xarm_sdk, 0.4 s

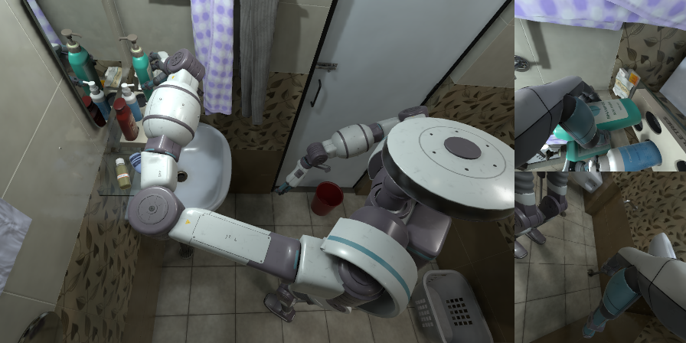R 376 -265 766, 33 -15 -93, 2 99 -15, 119, tips 21 -14 152, 30 130 154, 6 130 155. L 917 56 1309, 60 51 -61, -68 73 -6, 68, tips 23 -23 153, 30 -112 156, 6 -111 154. Base. Camera 161 502 2008, 26 -48 -84, -78 -61 11
right.set_servo_cartesian([375.9, -265.3, 766.4, -170.7, 19.4, -178.1])
right.set_gripper_position(850)
right.move_thumb(21.3, -13.6, 151.9)
right.move_index(29.9, 129.6, 153.6)
right.move_middle(5.7, 130.3, 154.5)
left.set_servo_cartesian([916.7, 56.2, 1308.9, -174.6, 52.1, -132.8])
left.set_gripper_position(488)
left.move_thumb(22.8, -22.8, 153.0)
left.move_index(30.3, -112.0, 155.5)
left.move_middle(6.2, -110.9, 154.4)
base.move(0.0, 0.0, 0.0)

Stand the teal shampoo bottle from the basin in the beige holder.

right.set_servo_cartesian([375.6, -265.0, 766.7, -170.7, 19.4, -178.1])
right.move_thumb(21.3, -13.5, 151.9)
left.set_servo_cartesian([953.3, 78.9, 1303.0, -180.3, 55.1, -140.6])
left.set_gripper_position(381)
left.move_thumb(23.8, -53.1, 145.2)
left.move_index(28.9, -92.2, 155.1)
left.move_middle(6.6, -96.4, 152.7)
